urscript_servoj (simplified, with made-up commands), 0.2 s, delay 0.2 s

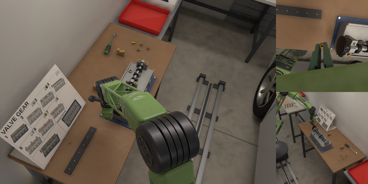R joints 7 29 102 0 50 -63, 805 -86 156, -1 0 -100, 83 -55 -1, 9. Torso joints 548. Base. Camera 287 197 1205, 45 -38 -81, -53 -84 11
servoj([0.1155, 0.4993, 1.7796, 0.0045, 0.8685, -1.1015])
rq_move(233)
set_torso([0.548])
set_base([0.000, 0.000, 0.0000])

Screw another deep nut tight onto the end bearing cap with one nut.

servoj([0.1597, 0.5243, 1.6614, -0.0013, 0.9573, -1.6694])
rq_move(255)
